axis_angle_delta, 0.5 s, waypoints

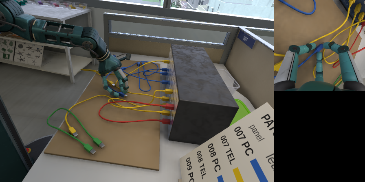R 351 -189 29, 16 -55 -82, -71 -64 29, 26, tips 0 -21 152, 19 11 152, -18 11 153. Base. Camera 35 -687 442, 52 64 -57, 81 -59 7

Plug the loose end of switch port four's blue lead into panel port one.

position: 0.0 -0.3 -0.1; rotation: -0.57 0.33 -0.75 0.1; gripper: 2.3; thumb: 0.0 0.2 0.1; index: -0.3 -0.1 0.0; middle: 0.3 -0.2 0.0
base: 0.0 0.0 0.0
